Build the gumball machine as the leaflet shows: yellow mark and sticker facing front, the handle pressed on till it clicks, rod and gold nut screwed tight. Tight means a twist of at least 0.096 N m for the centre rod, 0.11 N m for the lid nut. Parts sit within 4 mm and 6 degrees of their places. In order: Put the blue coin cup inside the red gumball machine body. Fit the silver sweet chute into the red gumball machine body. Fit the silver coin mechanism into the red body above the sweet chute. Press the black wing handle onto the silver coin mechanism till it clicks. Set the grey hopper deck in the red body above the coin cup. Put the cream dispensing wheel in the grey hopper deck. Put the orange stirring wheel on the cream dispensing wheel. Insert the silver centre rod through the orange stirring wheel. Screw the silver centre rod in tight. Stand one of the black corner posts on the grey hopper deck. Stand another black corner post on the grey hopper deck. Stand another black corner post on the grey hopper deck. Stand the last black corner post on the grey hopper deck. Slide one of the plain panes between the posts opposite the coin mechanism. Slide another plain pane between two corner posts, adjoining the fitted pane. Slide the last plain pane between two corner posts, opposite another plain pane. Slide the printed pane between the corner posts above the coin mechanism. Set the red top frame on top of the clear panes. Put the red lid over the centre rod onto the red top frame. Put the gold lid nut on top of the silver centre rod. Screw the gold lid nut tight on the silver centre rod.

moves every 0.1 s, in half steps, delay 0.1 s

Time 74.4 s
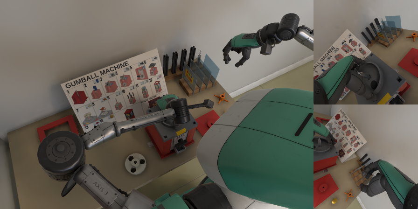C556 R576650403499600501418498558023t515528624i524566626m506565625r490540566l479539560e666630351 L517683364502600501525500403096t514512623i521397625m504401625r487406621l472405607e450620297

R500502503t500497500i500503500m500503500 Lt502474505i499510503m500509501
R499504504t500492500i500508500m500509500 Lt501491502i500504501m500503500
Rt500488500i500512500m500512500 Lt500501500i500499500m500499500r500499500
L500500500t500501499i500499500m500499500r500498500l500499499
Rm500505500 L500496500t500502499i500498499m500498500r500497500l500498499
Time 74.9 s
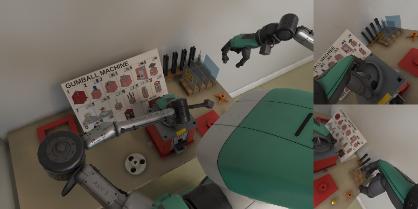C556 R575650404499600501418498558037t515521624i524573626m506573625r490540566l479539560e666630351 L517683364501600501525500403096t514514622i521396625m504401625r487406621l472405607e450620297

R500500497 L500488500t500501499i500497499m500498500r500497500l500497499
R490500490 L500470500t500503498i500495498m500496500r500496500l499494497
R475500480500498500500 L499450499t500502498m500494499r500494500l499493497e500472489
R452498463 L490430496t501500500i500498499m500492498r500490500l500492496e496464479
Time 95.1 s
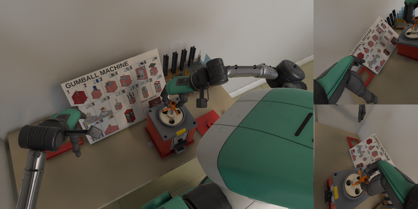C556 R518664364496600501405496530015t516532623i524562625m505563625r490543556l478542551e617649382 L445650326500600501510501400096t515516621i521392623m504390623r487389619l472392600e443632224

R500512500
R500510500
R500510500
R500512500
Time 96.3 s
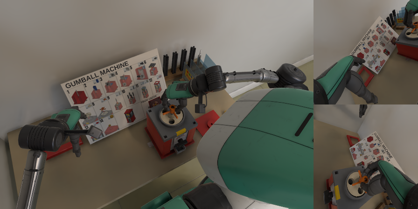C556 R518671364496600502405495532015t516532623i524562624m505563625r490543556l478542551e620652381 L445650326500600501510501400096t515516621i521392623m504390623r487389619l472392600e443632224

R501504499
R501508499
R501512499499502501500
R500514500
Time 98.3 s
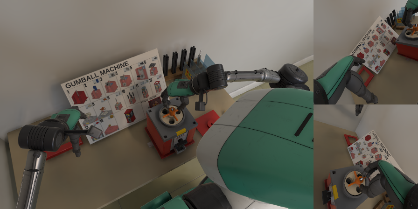C556 R519669367495600501407495537030t515524624i524569625m505570625r490542559l479540554e621652381 L445650326500600501510501400096t515516621i521392623m504390623r487389619l472392600e443632224

R536480591497534500500i500501500r500500503l500500502
R543490606499540499500r500500502
R546498615499542499500r500500502l500500502
R544500616499542499500
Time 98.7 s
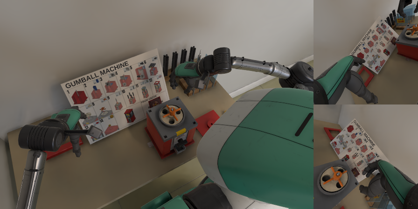C556 R527666387496600501419496559032t515523624i524570625m506570626r490541564l478540557e628648379 L445650326500600501510501400096t515516621i521392623m504390623r487389619l472392600e443632224

R544500616499542499500r500500502l500500502
R547500616500542497500r500499501
R547500616500544497500l501500501
R547498616500544497500l501500501e497488503
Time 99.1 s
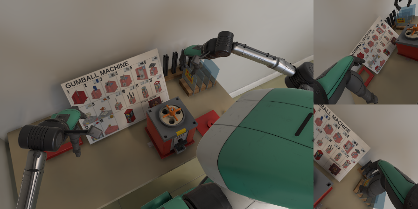C556 R537666411497600500440498580032t515523624i524570625m506570626r490540566l478540559e633647378 L445650326500600501510501400096t515516621i521392623m504390623r487389619l472392600e443632224

R546500615499542499500
R544504613500542497500
R542514611501542499500
R540526606501540499500
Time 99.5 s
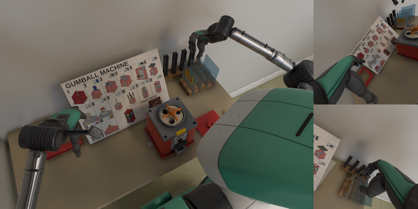C556 R547666435498600499468500595032t515523624i524570625m506570626r490540566l479540559e631645379 L445650326500600501510501400096t515516621i521392623m504390623r487389619l472392600e443632223

R539546602501536499500
R536560596501534499500
R533570591501534499500
R531572582501532499500
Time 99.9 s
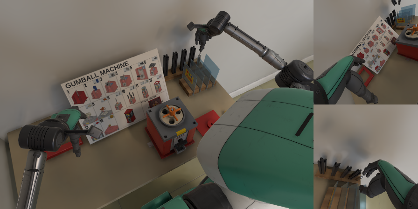C556 R555676456498600499494501600032t515523624i524570625m506570626r490540566l479540559e625647381 L445650326500600501510501400096t515516621i521392623m504390623r487389619l472392600e443632223

R524566567501524499500e463510508
R518556550503518497500e469506505
R511536531504512499500
R503522514503506500500
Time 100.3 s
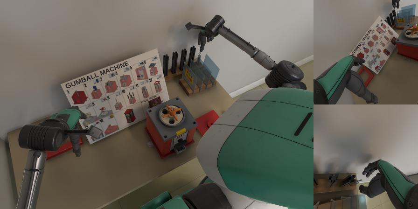C556 R561689469500600499510501599032t515523624i524570625m506570626r490540566l479540559e617649382 L445650326500600501510501400096t515516621i521392623m504390623r487389619l472392600e443632224

R499512504
R497504500
hold
hold
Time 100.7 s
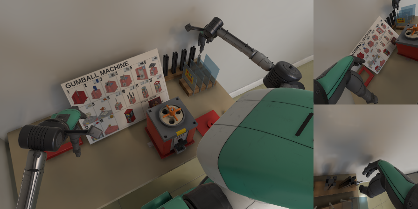C556 R561691470499600499512501599032t515523624i524570625m506570626r490540566l479540559e615650382 L445650326500600501510501400096t515516621i521392623m504390623r487389619l472392600e443632223

R501506499t500502500i500497500m500497500
R501514499t501505499m500497499
R503526500501500499500t500502500m500498500
R503536500t500505499i499498499m500497499
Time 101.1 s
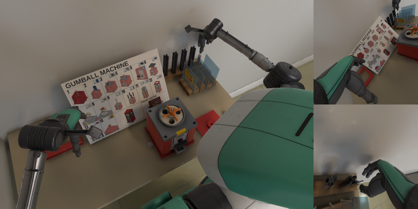C556 R561693470499600500512500599027t515526624i524568625m506568625r490540566l479540559e616651382 L445650326500600501510501400096t515516621i521392623m504390623r487389619l472392600e443632223

R503544500501500499500t500499500i499500500m500500501
R503546500503500500500i500501500
R501544499m500501500
R501534499
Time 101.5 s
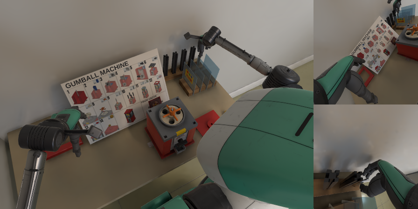C556 R562703470500600501512499599027t515526624i523568625m506568626r490540566l479540559e616654381 L445650326500600501510501400096t515516621i521392623m504390623r487389619l472392600e443632223

R500524500
R500516500
hold
hold
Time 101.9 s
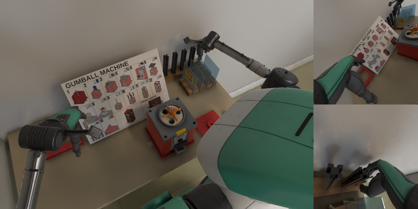C556 R562708470500600501512499599027t515526624i524568625m506567625r490540566l479540559e615656380 L445650326500600501510501400096t515516621i521392623m504390623r487389619l472392600e443632223

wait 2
Rt500502500i500498500m500498500
Rt500504500i500495500m500495500
hold
Rt500503500i500495500m500495500
Rt500503500i500495500m500495500
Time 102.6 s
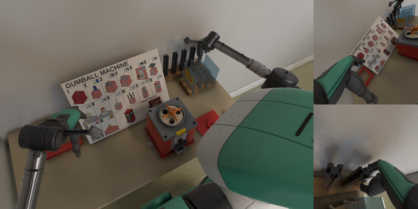C556 R562708470500600501512499599020t515529624i524564625m506564625r490540566l479540559e615656380 L445650326500600501510501400096t515516621i521392623m504390623r487389619l472392600e443632223

Ri500495500m500495500
Rt500503500i500495500m500495500
Rt500503500i500496500
Rt500504499i500498499m500498499
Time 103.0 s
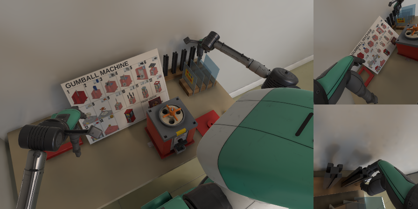C556 R562708470500600501512499599013t515531624i524559626m506558625r490540566l479540559e615656380 L445650326500600501510501400096t515516621i521392623m504390623r487389619l472392600e443632223

R500500500t501515495i498493497m499494496r500501498l500500498
Rt503525490i497489495m499489494r500500497
Rt503527489i497486494m499488494l501500497
R500498500i498485494r500500497
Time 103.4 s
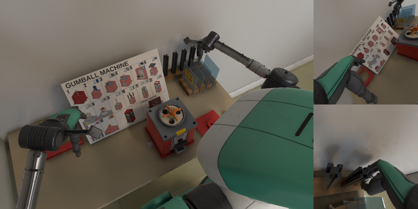C556 R562708470500600501512499599008t515534623i523558625m506556624r490540564l479540558e615656380 L445650326500600501510501400096t515516621i521392623m504390623r487389619l472392600e443632223

R500492500r500500497l501501498
R500484500i497485494m500488494r500500497l500500498
R500472500r500500497l500500498
R499460499t502522490i496487494l500500498
